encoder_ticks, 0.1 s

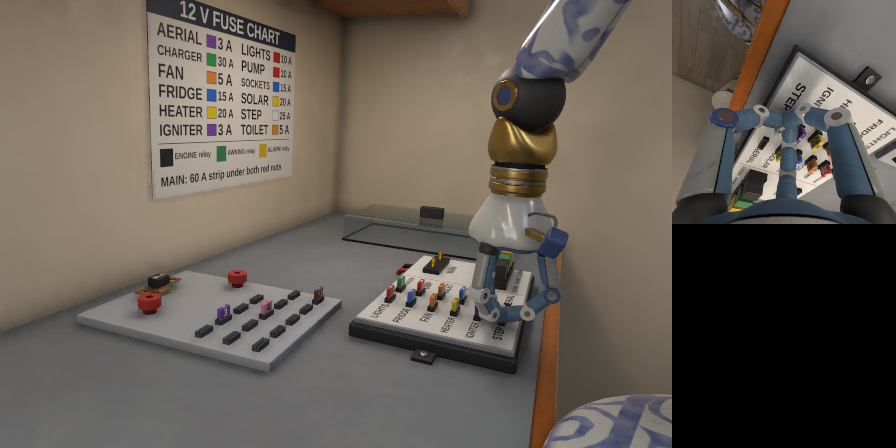R joints 27 8 4 138 -1 34 -36, 333 -114 33, 0 0 -100, 97 25 0, 0, tips 0 -7 132, 5 0 132, 0 7 132. Torso joints 503. Base. Camera 145 435 254, 61 -76 -21, -77 -63 5
2353,2140,2097,3616,2035,2436,1634,0,0,-7,132,5,0,132,0,7,132,503,0,0,2048

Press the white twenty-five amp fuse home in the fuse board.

2354,2121,2097,3611,2036,2456,1632,25,1,14,111,-21,-12,99,20,-11,99,504,0,0,2048
